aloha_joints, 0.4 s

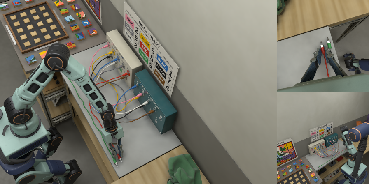R joints 8 34 -33 121 -14 17 75, 347 -358 24, -5 -42 -91, -99 11 0, 14. Torso joints 316. Base. Camera -12 -875 1543, 37 42 -83, 81 -58 6
[0.148, 0.595, -0.569, 2.116, -0.247, 0.303, 1.306, 0.11, 0.316, 0.000, 0.000, 0.000]

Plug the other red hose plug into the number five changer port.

[0.176, 0.426, -0.553, 2.181, -0.333, 0.310, 1.143, 0.06, 0.316, 0.000, 0.000, 0.000]
